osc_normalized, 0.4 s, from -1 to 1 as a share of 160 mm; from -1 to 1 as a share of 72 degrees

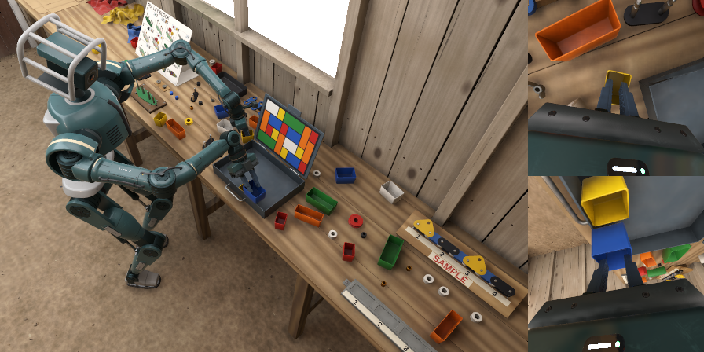R 647 -160 103, 43 -46 -78, 73 68 0, 29. L 605 196 43, 29 5 -96, 20 -98 0, 13. Base. Camera 694 -1077 1274, 0 64 -77, 100 2 1

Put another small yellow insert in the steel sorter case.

[-0.002, 0.002, 0.104, 0.000, 0.000, 0.000, 0.42, 0.000, 0.000, 0.000, 0.000, 0.000, 0.000, 0.70, 0.000, 0.000, 0.000]
